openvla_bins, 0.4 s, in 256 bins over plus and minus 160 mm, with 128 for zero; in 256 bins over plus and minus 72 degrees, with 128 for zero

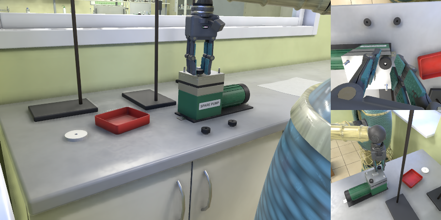R 99 -127 844, -2 94 33, -96 7 -26, 32. Camera 320, 2 -95 -32

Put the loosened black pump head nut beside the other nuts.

128 117 125 127 152 137 74
